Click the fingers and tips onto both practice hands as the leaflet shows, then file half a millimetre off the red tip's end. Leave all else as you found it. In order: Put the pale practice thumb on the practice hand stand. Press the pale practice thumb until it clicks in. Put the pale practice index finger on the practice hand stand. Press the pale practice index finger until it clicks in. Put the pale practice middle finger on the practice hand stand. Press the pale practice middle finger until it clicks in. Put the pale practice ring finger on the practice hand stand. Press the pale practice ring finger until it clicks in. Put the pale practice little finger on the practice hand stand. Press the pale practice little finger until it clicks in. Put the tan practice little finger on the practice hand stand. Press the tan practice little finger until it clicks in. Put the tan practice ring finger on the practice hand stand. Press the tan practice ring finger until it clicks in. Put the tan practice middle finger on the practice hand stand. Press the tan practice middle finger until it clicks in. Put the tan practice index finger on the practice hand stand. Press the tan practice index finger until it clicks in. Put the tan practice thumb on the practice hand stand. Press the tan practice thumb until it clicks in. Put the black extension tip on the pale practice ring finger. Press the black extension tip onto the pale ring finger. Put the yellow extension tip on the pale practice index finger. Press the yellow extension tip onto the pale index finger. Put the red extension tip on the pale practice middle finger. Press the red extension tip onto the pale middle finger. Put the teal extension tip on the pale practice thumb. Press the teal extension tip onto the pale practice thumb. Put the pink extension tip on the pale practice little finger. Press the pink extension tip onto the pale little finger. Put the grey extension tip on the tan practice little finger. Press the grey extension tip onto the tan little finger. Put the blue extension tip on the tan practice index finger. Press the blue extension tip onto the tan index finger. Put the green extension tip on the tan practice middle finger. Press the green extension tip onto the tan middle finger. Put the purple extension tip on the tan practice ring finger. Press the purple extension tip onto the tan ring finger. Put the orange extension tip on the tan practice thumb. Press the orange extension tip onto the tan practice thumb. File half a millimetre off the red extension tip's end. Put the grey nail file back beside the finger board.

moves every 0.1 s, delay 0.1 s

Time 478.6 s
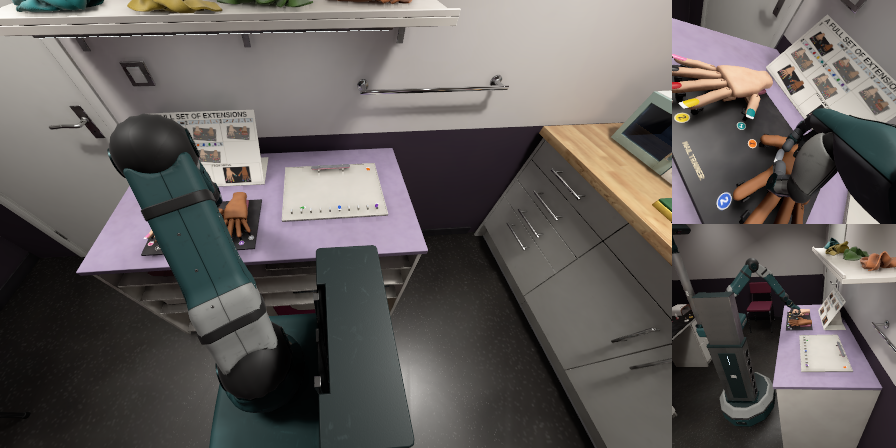C552 R388678396497600496456502590009t518529607i518561608m506543569e436557326 E406552

R465496477499494501500
R476496485499495501500
R485497491
hold
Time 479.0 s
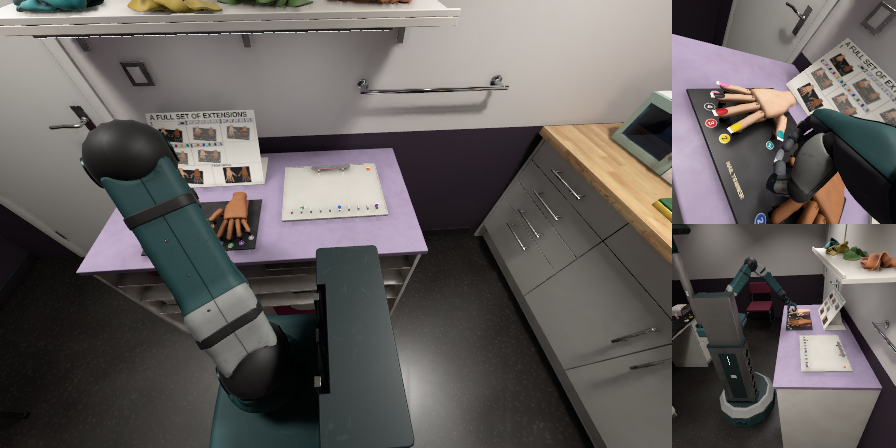C552 R376676388496600495448502585009t518529607i518561608m506543569e430557322 E406552

R497499498
hold
hold
B499500500
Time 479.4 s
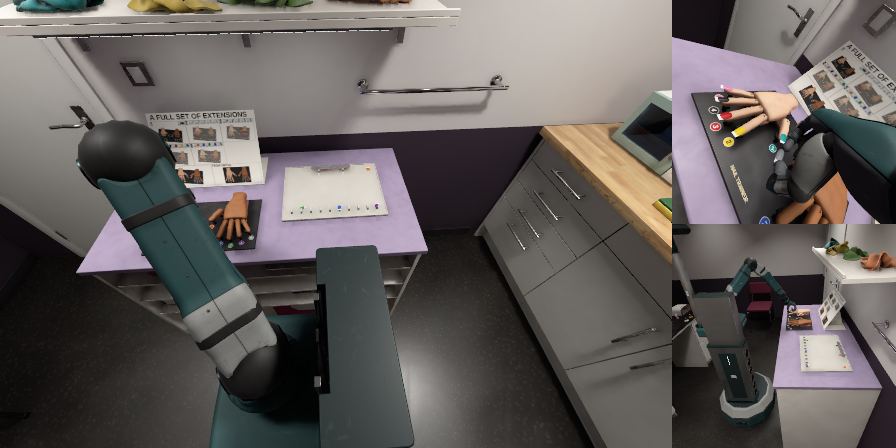C552 R374676387496600494448502585009t518529607i518561608m506543569e430557321 E406552

B492500500
B478500500
B463500499
B452500499
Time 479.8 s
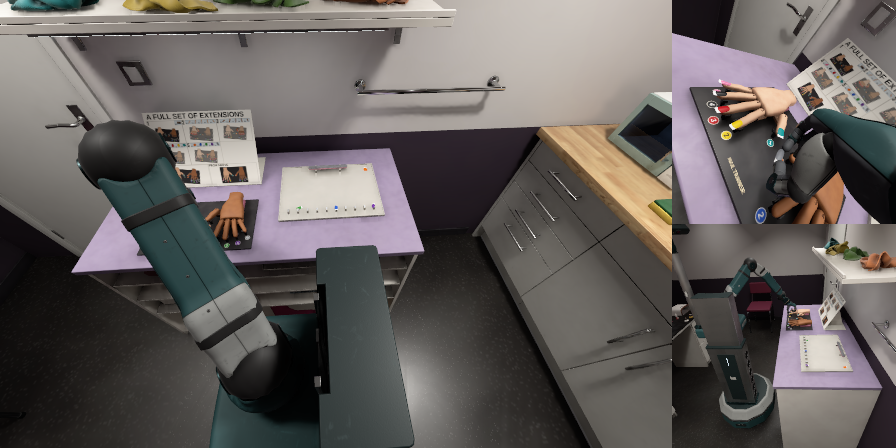C552 R375676387496600494448503585009t518529607i518561608m506543569e429557321 E406552

B445500499
B442500500
B443500499
B450500499
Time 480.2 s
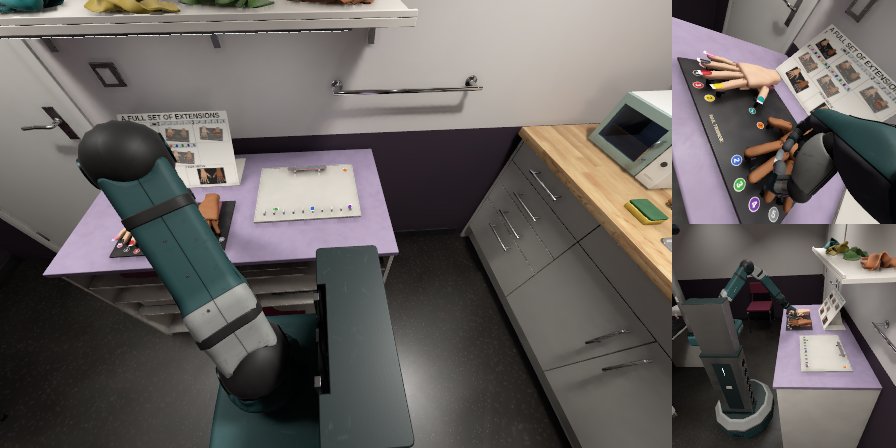C552 R374676387496600494448502585009t518529607i518561608m506543569e426557321 E406552

B461500499
B475500500
hold
hold
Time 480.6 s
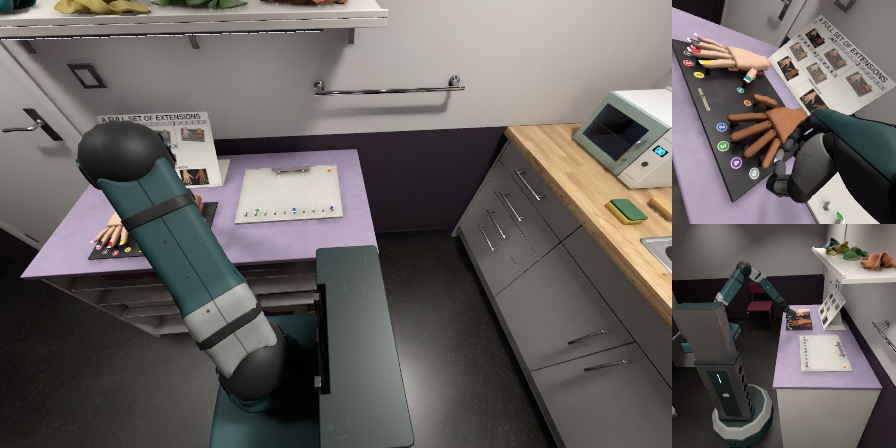C552 R374676387495600494448502585009t518529607i518561608m506543569e428557321 E406552

hold
hold
hold
hold
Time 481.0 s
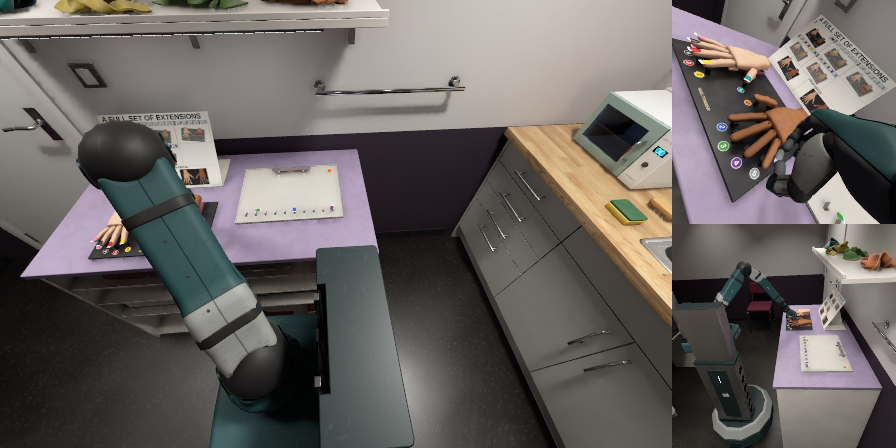C552 R374676387495600494448502585009t518529607i518561608m506543569e429557321 E406552

R499501500
R499506500
R498511501
R496518501
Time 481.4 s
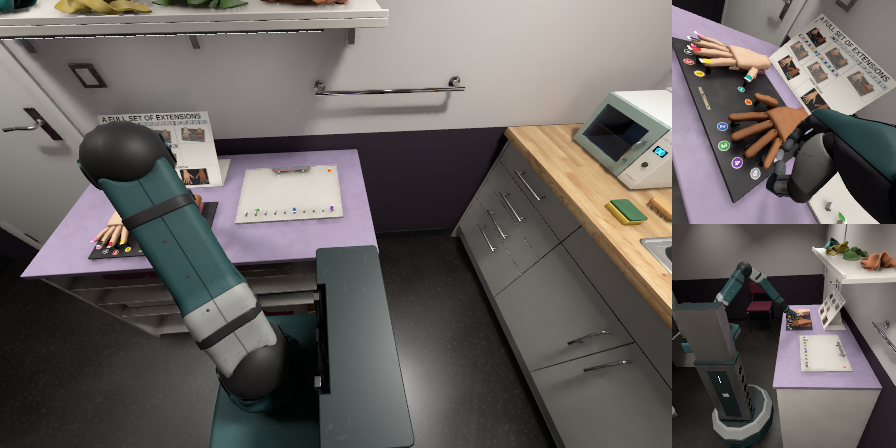C552 R374678387495600494448502585009t518529607i518561608m506543569e429557322 E406552

R496521501
R498517501
R499510501
hold
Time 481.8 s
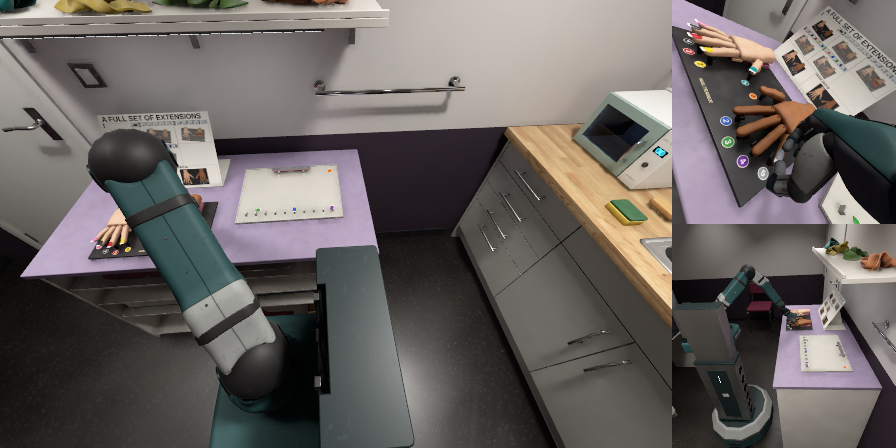C552 R373685388495600494448503585009t518529607i518561608m506543569e426563325 E406552

hold
R500500499
hold
hold
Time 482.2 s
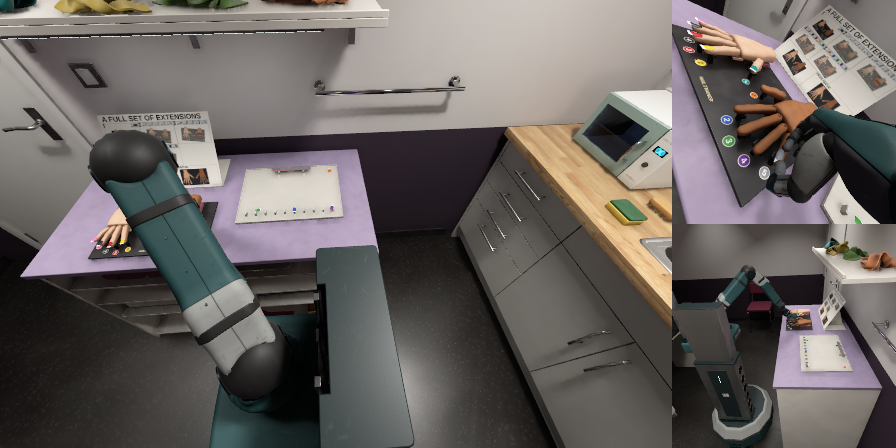C552 R373686388495600494448503585009t518529607i518561608m506543569e426563326 E406552

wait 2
R501501501
R503503502501501501500t499500499
R504503503m500500501
R504503502
hold
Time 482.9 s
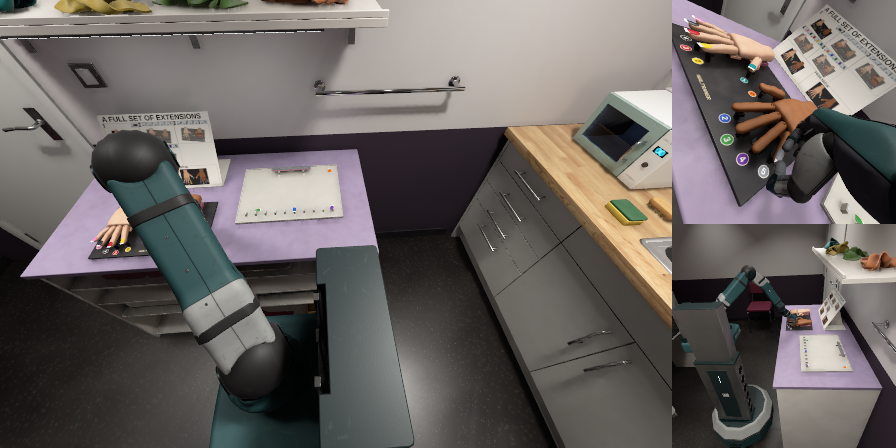C552 R374687388494600495448501586009t517528606i518561608m506543569e426563326 E406552

hold
hold
Rm500500501
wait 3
Ri500499499
Ri500499500
Rt500498500i500502500
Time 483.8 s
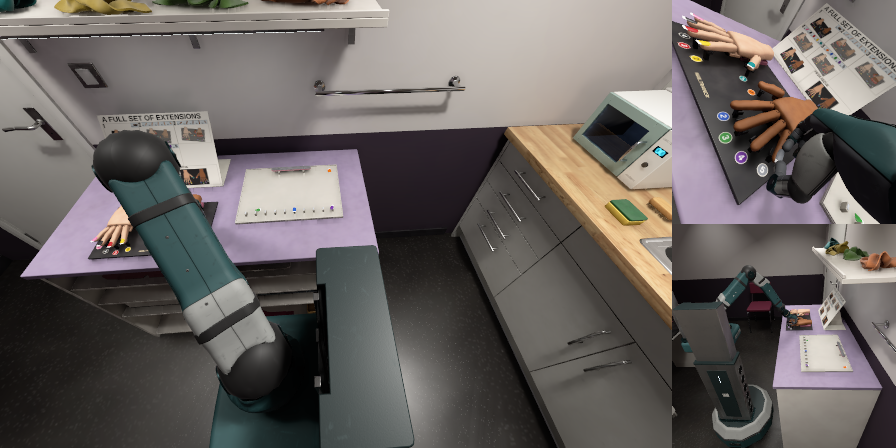C552 R374687389495600495449501586009t517528606i518561608m506543571e426563326 E406552

Rt499495502i499505500
Rt499496500i499508500
Rt500499500i499506500m500500502
hold
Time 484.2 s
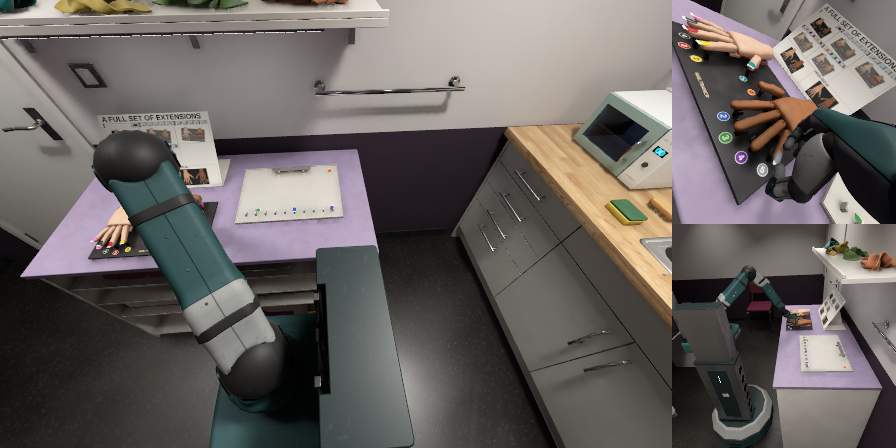C552 R374687389495600495449501586016t516524607i517566608m506543571e426563326 E406552

Rm500500502
Rm500500502
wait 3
R500498500
R501496500
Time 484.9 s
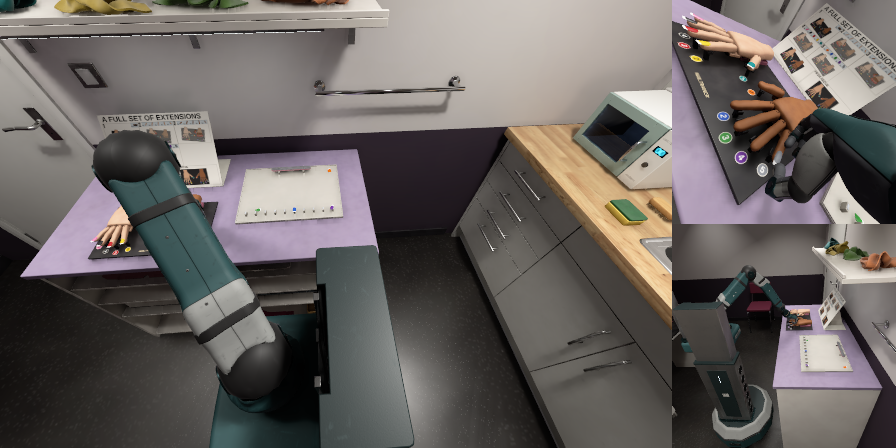C552 R374687389495600495449501586016t517525606i517569608m506543574e426563326 E406552

R503491500500501500500
R505488499
R505488499
R504492499500501500500
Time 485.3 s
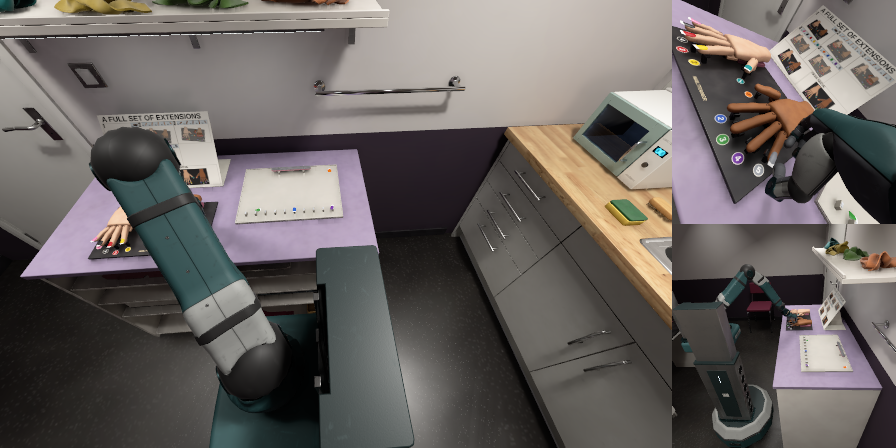C552 R375684389494600495449501586016t517525606i517569608m506543574e427561325 E406552

R502496500
R501498500
hold
hold
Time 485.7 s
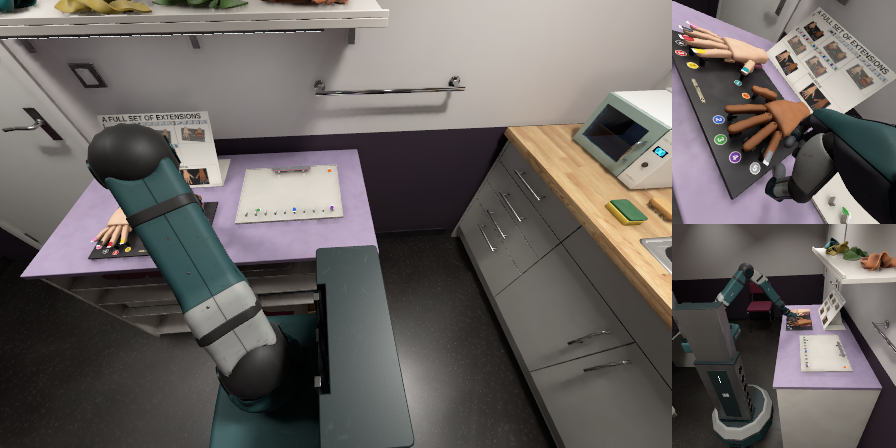C552 R376681388494600495450501587016t517525606i517569608m506543574e429559324 E406552

hold
R501503496499497497500
R501505492497495494500
R501508490496493492500
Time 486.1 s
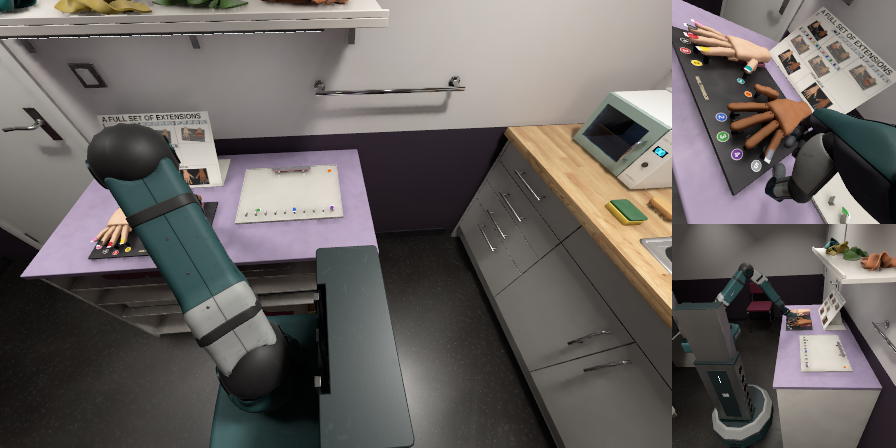C552 R377682387497600494448504585016t517525606i517569608m506543574e429559324 E406552

R501511490496492492500
R502513492497494494500
R501513495498497497500
R500512498
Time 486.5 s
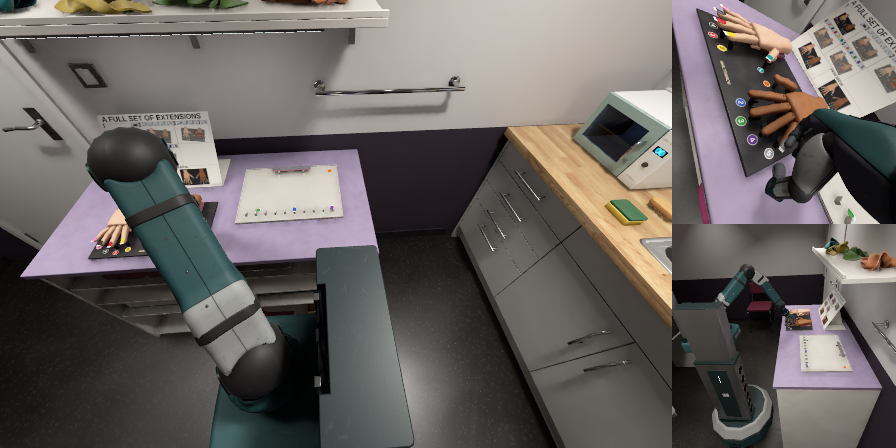C552 R378687383508599489441513580016t517525606i517569608m506543574e427561325 E406552

R500512499
R501512498
R501512498i499502503
hold
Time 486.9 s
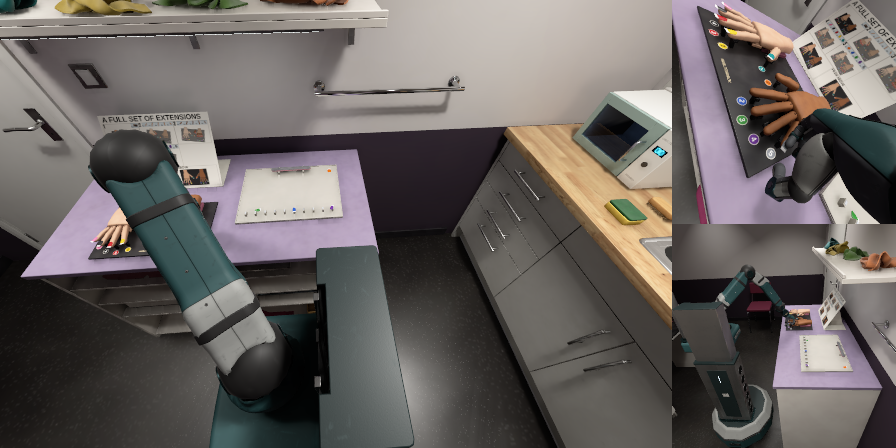C552 R377688384507599491441511580015t517525606i518567605m506543574e425563326 E406552

R502511497i499503505
R502505497i499504505
R502499497i499505505
R501491498i499504505
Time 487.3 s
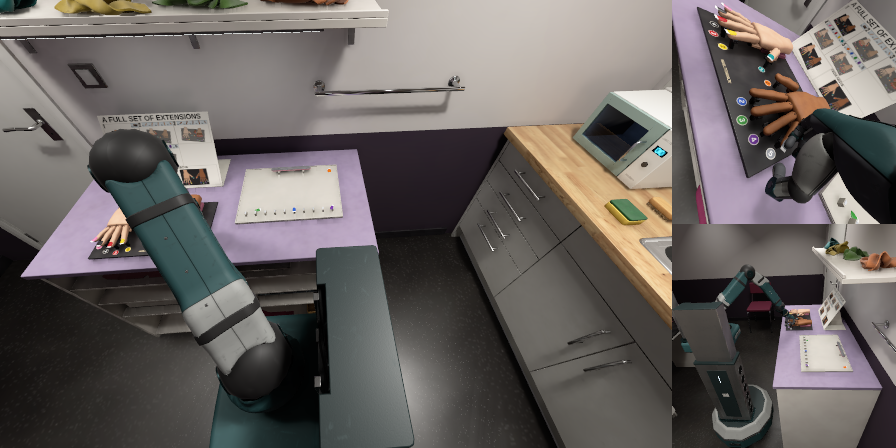C552 R377687383507599490441512580016t517525606i517569608m506543574e426562325 E406552

R501485499
R500481500i500500499
R500481500i500498497
R500488500
